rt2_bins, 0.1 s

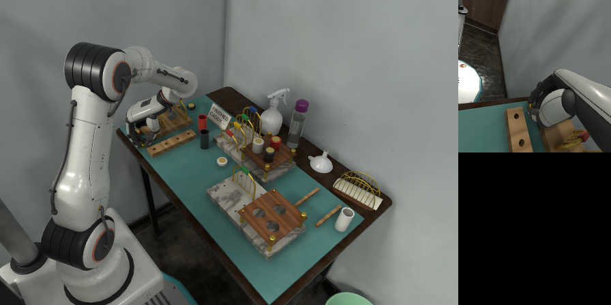R 402 361 37, -5 4 -100, -74 67 7, 1, tips 21 54 175, 33 84 177, 8 69 176, -14 61 80, -31 60 72. Base. Camera 44 -465 808, 51 52 -69, 75 -66 5

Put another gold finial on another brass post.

0 128 128 128 128 128 128 254 128 128 128 128 128 128 128 128 128 128 128 128 128 128 128 128 128 128
